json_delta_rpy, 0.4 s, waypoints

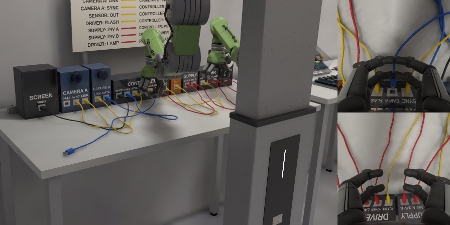R 504 -326 73, 0 1 -100, 6 100 1, 40, tips 19 -28 131, 18 28 131, -18 28 130, -18 -28 131. L 553 -2 35, 0 0 -100, 2 100 0, 0, tips 19 9 131, 18 -6 132, -18 -9 131, -18 8 131. Base. Camera -959 1038 551, 76 -57 -30, -59 -80 2

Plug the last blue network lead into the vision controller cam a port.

{"right": {"position": {"x": -0.1, "y": 0.1, "z": 0.1}, "thumb": {"thumb_x": 0.0, "thumb_y": 0.1, "thumb_z": 0.0}, "index": {"index_x": 0.0, "index_y": -0.1, "index_z": 0.1}, "middle": {"middle_x": 0.0, "middle_y": -0.1, "middle_z": 0.1}, "ring": {"ring_x": 0.0, "ring_y": 0.2, "ring_z": 0.0}}, "left": {"position": {"x": 5.8, "y": -0.4, "z": -1.8}, "rotation": {"roll": 0.1, "pitch": -0.6, "yaw": -0.1}, "thumb": {"thumb_x": 0.0, "thumb_y": -5.0, "thumb_z": -3.1}, "index": {"index_x": 0.0, "index_y": 7.3, "index_z": -4.4}, "middle": {"middle_x": 0.0, "middle_y": 5.4, "middle_z": -2.9}, "ring": {"ring_x": 0.0, "ring_y": -5.4, "ring_z": -2.9}}, "base": {"forward": 0.1, "left": -0.2, "turn_left": 0.0}}
